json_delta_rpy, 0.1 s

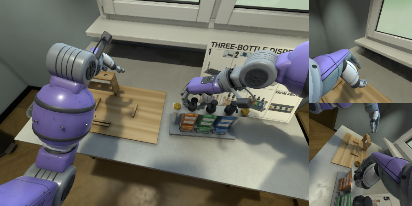R 441 -118 160, -1 1 -100, 43 90 1, 24, tips 14 27 124, 24 67 125, 6 67 125, -10 42 56. L 538 157 242, 45 -44 -78, -71 -71 0, 26, tips 15 -19 124, 15 -76 126, 6 -44 74, -10 -41 66. Base. Head 3 54. Camera 147 4 573, 58 3 -81, 5 -100 0

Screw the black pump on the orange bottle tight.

{"right": {"position": {"x": -0.3, "y": -0.3, "z": -0.2}, "rotation": {"roll": -0.3, "pitch": -0.1, "yaw": -3.4}, "grip": 0.10}}
